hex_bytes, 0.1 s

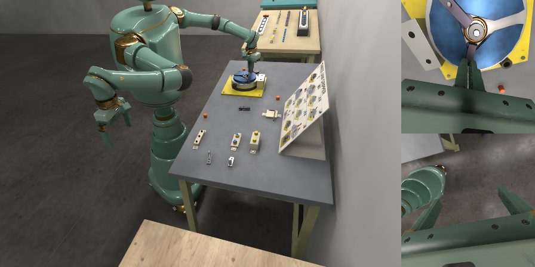R -342 531 688, 0 100 0, -32 0 -95, 110. L 248 714 1473, 0 100 0, -67 0 74, 5. Base. Camera 805, -6 63 77, 100 10 0

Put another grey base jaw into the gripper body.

8008008008008008000008147F87FF800800800FFF800800800
